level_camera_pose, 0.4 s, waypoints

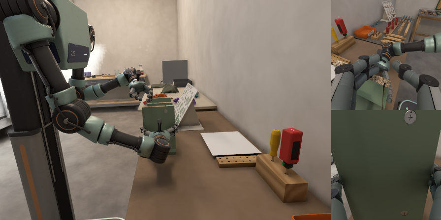R -41 316 869, -3 -1 100, 100 0 3, 126, tips 0 -83 141, 12 80 142, -12 80 142. L -104 165 863, 35 38 -86, -93 0 -38, 22, tips 0 20 145, 12 -18 147, -12 -19 147. Base. Camera 458, -1 25 97, 100 4 0
R490579467497499600600500503126t500500500i500500500m500500500 L474541466535538414407500462022t500500500i500500500m500500500 B500500500

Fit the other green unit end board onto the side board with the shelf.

R490580467497500600600500503126t500536510i500471509m500471509 Lt500500499
